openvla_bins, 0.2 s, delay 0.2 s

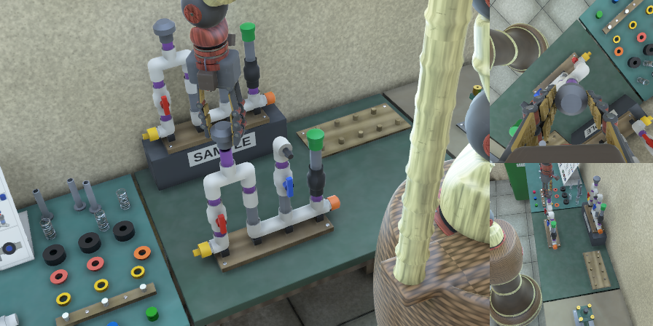R -45 -68 1183, 9 75 65, -95 -13 28, 51. Base. Camera 1087, -9 -76 -65

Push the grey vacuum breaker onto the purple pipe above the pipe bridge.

128 134 133 128 128 128 81 128 128 128
